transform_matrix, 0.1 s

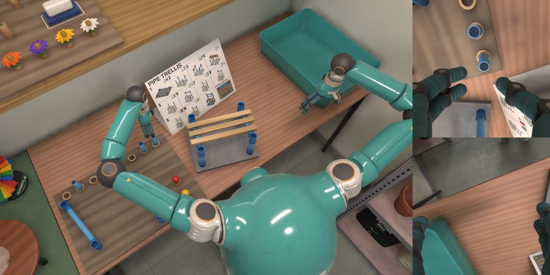R 375 -342 1098, 0 0 -100, 0 100 0, 126, tips 0 -75 146, 12 74 147, -12 74 147. L 529 351 996, -1 0 -100, 100 -1 -1, 35, tips 0 26 145, 12 -25 147, -12 -25 146. Base. Camera -172 262 2093, 47 -11 -88, -27 -96 -3
right matrix: -1.000 -0.002 0.002 0.375 -0.002 1.000 0.004 -0.342 -0.002 0.004 -1.000 1.098; gripper: 0.126; thumb: 0.000 -0.075 0.146; index: 0.012 0.074 0.147; middle: -0.012 0.074 0.147
left matrix: 0.005 1.000 -0.007 0.529 1.000 -0.005 0.004 0.351 0.004 -0.007 -1.000 0.996; gripper: 0.035; thumb: 0.000 0.026 0.145; index: 0.012 -0.025 0.147; middle: -0.012 -0.025 0.146
base: 0.000 0.000 0.000

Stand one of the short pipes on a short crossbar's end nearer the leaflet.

right matrix: -1.000 -0.002 0.002 0.375 -0.002 1.000 0.004 -0.342 -0.002 0.004 -1.000 1.099
left matrix: 0.005 1.000 -0.002 0.530 1.000 -0.005 0.007 0.352 0.007 -0.002 -1.000 0.966; thumb: 0.000 0.027 0.145; index: 0.012 -0.026 0.146; middle: -0.012 -0.026 0.146
